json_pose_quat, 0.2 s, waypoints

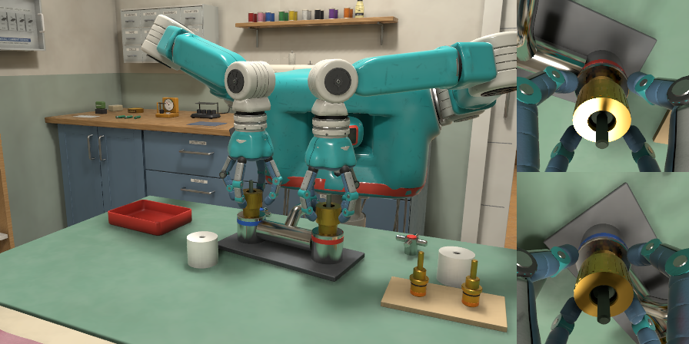R 475 -87 95, -1 0 -100, 6 100 0, 55, tips 0 -34 123, 34 0 123, 0 34 123, -34 0 123. L 514 70 97, 0 1 -100, -80 60 0, 55, tips 0 34 123, 34 0 123, 0 -34 123, -34 0 123. Base. Camera 1262 230 338, -91 -35 -23, -36 93 0
{"right": {"position": [0.475, -0.087, 0.095], "rotation": [0.003, -0.028, -1.000, 0.001], "gripper": 0.055, "thumb": [0.000, -0.034, 0.123], "index": [0.034, 0.000, 0.123], "middle": [0.000, 0.034, 0.123], "ring": [-0.034, 0.000, 0.123]}, "left": {"position": [0.514, 0.070, 0.097], "rotation": [0.004, -0.450, 0.893, 0.003], "gripper": 0.055, "thumb": [0.000, 0.034, 0.123], "index": [0.034, 0.000, 0.123], "middle": [0.000, -0.034, 0.123], "ring": [-0.034, 0.000, 0.123]}, "base": [0.000, 0.000, 0.000]}

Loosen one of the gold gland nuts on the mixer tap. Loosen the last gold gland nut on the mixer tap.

{"right": {"rotation": [0.004, -0.041, -0.999, 0.001], "gripper": 0.035, "thumb": [0.000, -0.023, 0.123], "index": [0.023, 0.000, 0.123], "middle": [0.000, 0.023, 0.123], "ring": [-0.022, 0.000, 0.123]}, "left": {"position": [0.514, 0.069, 0.097], "rotation": [0.003, -0.438, 0.899, 0.003], "gripper": 0.032, "thumb": [0.000, 0.022, 0.123], "index": [0.022, 0.000, 0.123], "middle": [0.000, -0.021, 0.123], "ring": [-0.022, 0.000, 0.123]}}
